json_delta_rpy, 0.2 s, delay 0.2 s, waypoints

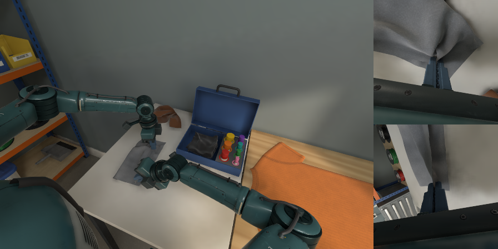R 381 36 29, 4 71 -70, 7 -70 -71, 2. L 547 65 22, 3 -8 -100, 94 33 0, 2. Base. Camera 78 -235 605, 73 24 -64, 35 -93 5

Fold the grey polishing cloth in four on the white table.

{"right": {"position": {"x": 0.2, "y": -0.6, "z": -1.8}, "grip": 0.00}, "left": {"position": {"x": 0.0, "y": 0.0, "z": -4.0}, "rotation": {"roll": 0.0, "pitch": -0.1, "yaw": 0.0}, "grip": 0.00}, "base": {"forward": -0.4, "left": 0.5, "turn_left": 0.0}}
